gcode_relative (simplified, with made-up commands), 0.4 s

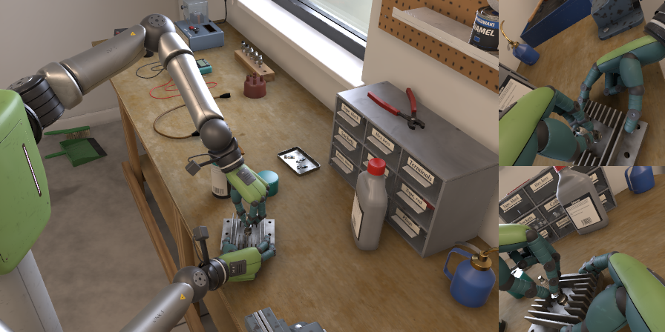R 538 170 35, -11 91 -40, 99 12 1, 79, tips 15 1 124, 24 95 126, 7 95 125, -10 43 56, -22 42 51. L 533 212 67, -1 0 -100, -88 48 1, 1, tips 16 -37 124, 24 -52 125, 6 -54 125, -10 -42 56, -22 -42 51. Camera 682 -644 887, -13 79 -60, 99 16 -1

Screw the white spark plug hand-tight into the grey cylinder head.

T1 G91 G1 X0.0 Y0.0 Z0.0 A0.0 B0.0 C0.0 S63.9
T2 G91 G1 X1.5 Y0.3 Z0.7 A-0.1 B0.0 C-22.8 S0.0
